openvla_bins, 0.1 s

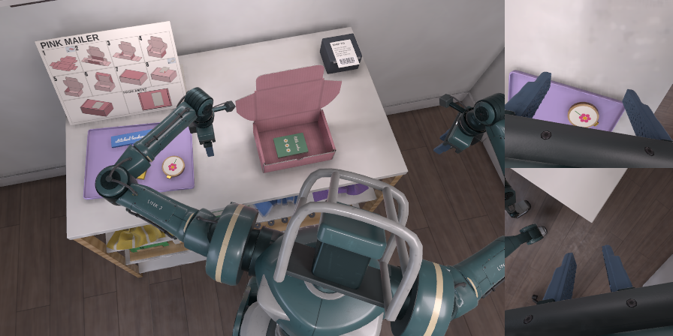R 527 -67 1121, -12 32 94, 54 -78 33, 35. L -139 -91 1264, 1 41 91, 20 89 -40, 92. Base. Camera 2032, -2 -41 -91

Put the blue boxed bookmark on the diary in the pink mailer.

128 128 128 128 128 128 80 109 124 131 128 128 128 213 128 128 128
